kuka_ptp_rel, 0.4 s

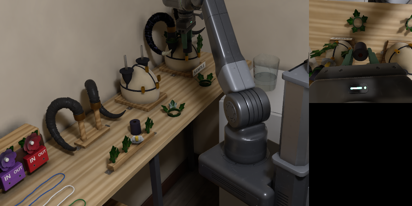R joints 20 49 52 0 80 -42, 637 -277 1058, 0 0 -100, -39 92 0, 43. Torso joints 492. Base. Camera -695 945 1796, 69 -52 -50, -64 -77 -8

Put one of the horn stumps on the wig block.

PTP_REL {A1 -7.64, A2 -2.54, A3 -3.21, A4 0.22, A5 5.86, A6 10.49}
GRIP(33.0)
